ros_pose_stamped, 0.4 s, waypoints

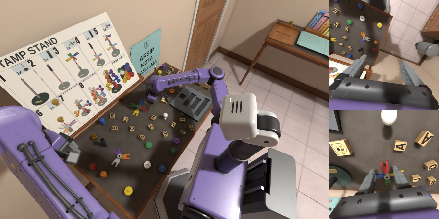R 501 -299 835, 21 3 -98, -14 99 0, 49. L 492 252 1197, 0 0 -100, 0 100 0, 94. Base. Camera 209 272 1673, 18 -55 -81, -91 -41 8
right_pose: {position: {x: 0.5011, y: -0.2986, z: 0.8349}, orientation: {x: -0.069, y: 0.992, z: 0.009, w: 0.105}}
right_gripper: {position: 0.0487}
left_pose: {position: {x: 0.4921, y: 0.2517, z: 1.1966}, orientation: {x: 0.000, y: -1.000, z: 0.000, w: 0.000}}
left_gripper: {position: 0.0940}
base: {forward: 0.0000, left: 0.0000, turn_left: 0.000}

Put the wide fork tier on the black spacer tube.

right_pose: {position: {x: 0.5228, y: -0.2953, z: 0.7726}, orientation: {x: -0.070, y: 0.998, z: -0.001, w: 0.000}}
left_pose: {position: {x: 0.4921, y: 0.2518, z: 1.1966}, orientation: {x: 0.000, y: -1.000, z: 0.000, w: 0.000}}
